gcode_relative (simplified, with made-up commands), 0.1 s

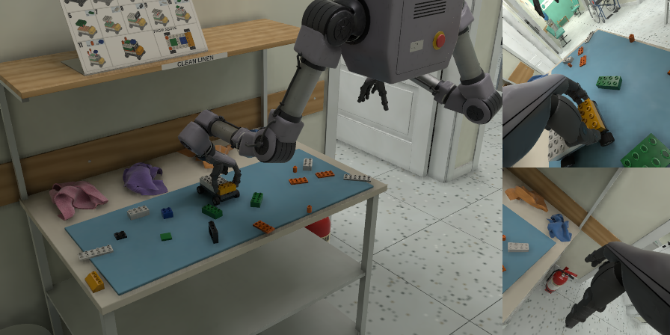R 330 -310 237, 0 0 -100, 100 0 0, 96, tips 15 -12 123, 26 105 124, 5 106 125, -16 106 122, -40 102 103. L 404 299 67, 0 1 -100, 1 100 1, 57, tips 15 -11 124, 24 -84 125, 5 -84 125, -12 -43 56, -27 -36 54. Base. Camera -948 1187 935, 72 -53 -44, -60 -80 -1

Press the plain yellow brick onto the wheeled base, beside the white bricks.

T2 G91 G1 X0.1 Y-0.1 Z-1.1 A0.0 B0.0 C0.0 S42.5
